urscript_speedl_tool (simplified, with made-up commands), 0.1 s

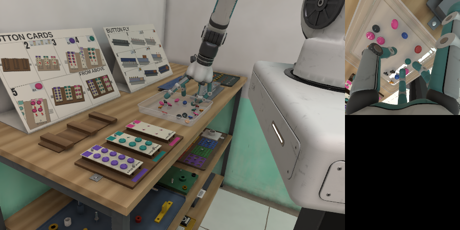R 100 338 931, -19 97 16, 76 25 -60, 52, tips 0 -34 147, 111 -36 131, 20 27 146, -20 27 147, -112 -37 129. Base. Camera 393, 3 41 91, 100 -8 0

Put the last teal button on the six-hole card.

speedl(in_tool([0.013, 0.000, 0.008, 0.00, 0.16, 0.67]), a=5)
rq_move(172)
set_thumb([0.000, 0.000, 0.000])
set_index([0.000, 0.000, 0.000])
set_middle([0.000, 0.000, 0.000])
set_ring([0.000, 0.000, 0.000])
set_little([0.000, 0.000, 0.000])
set_base([0.000, 0.000, 0.00])
